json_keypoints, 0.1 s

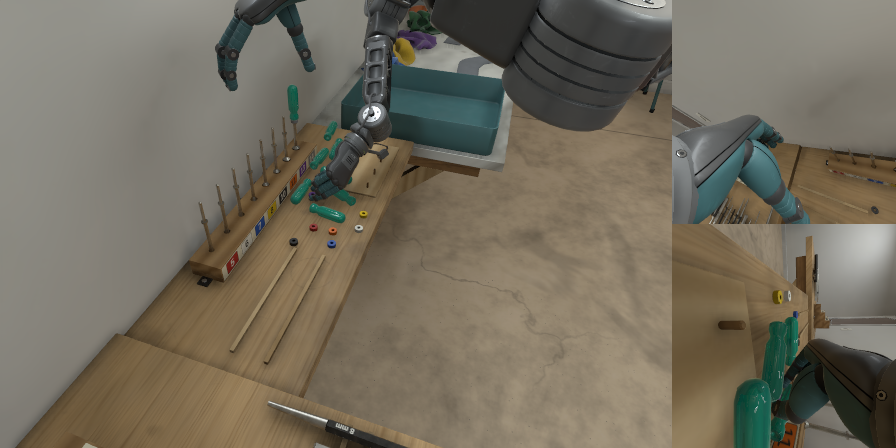R 375 -231 15, 68 -35 -65, 45 89 0, 11, tips 15 28 124, 15 66 125, 6 43 74, -10 40 66. L 514 -7 422, 0 0 -100, -100 0 0, 96, tips 15 12 123, 21 -106 124, 4 -106 125, -13 -107 122. Base. Camera 669 602 667, -30 -70 -65, -92 39 0
{"right": {"points": [293.8, -189.1, 92.6, 368.1, -244.6, 14.8, 382.4, -216.7, 14.8], "thumb": [15.1, 28.0, 124.1], "index": [15.0, 65.6, 125.1], "middle": [6.2, 43.3, 74.1], "ring": [-9.6, 40.2, 65.7]}, "left": {"points": [514.5, -6.8, 541.8, 456.5, -6.9, 421.8, 572.5, -6.9, 421.8], "thumb": [15.1, 12.0, 123.1], "index": [21.1, -105.7, 124.2], "middle": [4.0, -106.3, 125.3], "ring": [-12.5, -106.9, 121.6]}, "base": [0.0, 0.0, 0.000]}

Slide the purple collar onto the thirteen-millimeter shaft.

{"right": {"points": [294.1, -189.4, 89.7, 368.2, -245.1, 11.8, 382.7, -216.7, 11.8], "thumb": [15.3, 27.8, 124.2], "index": [15.6, 66.0, 125.3], "middle": [6.1, 43.3, 74.5], "ring": [-9.6, 40.2, 65.8]}, "base": [0.2, 0.1, 0.000]}
